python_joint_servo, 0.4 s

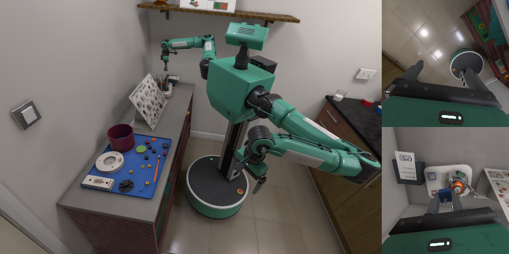R joints 74 129 -88 87 -79 80 -18, 102 -837 241, 0 0 -100, 42 91 0, 29. L joints 3 88 12 126 98 -103 37, 389 448 313, 0 0 -100, 0 -100 0, 110. Torso joints 663. Base. Camera 818 675 900, -44 -64 -63, -85 53 7
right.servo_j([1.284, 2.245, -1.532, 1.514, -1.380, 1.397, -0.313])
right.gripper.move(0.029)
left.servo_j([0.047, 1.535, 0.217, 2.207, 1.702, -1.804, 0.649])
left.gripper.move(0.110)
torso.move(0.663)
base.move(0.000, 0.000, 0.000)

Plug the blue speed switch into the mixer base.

right.servo_j([1.344, 2.182, -1.681, 1.283, -1.361, 1.325, -0.393])
right.gripper.move(0.001)
left.servo_j([0.048, 1.536, 0.216, 2.206, 1.703, -1.804, 0.649])
